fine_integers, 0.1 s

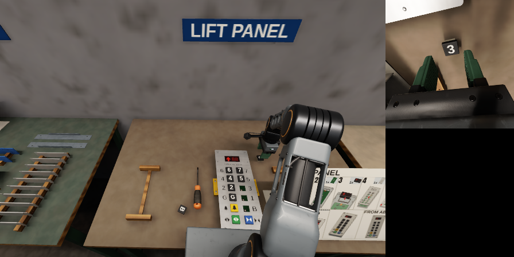R 539 -160 73, 1 0 -100, 100 1 1, 46. Base. Camera 21 170 758, 70 3 -72, 4 -100 0
53938,-15981,7251,22119,22264,81,4573,0,0,0

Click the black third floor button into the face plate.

54038,-15964,6045,21977,22315,-12,4573,27,0,-5
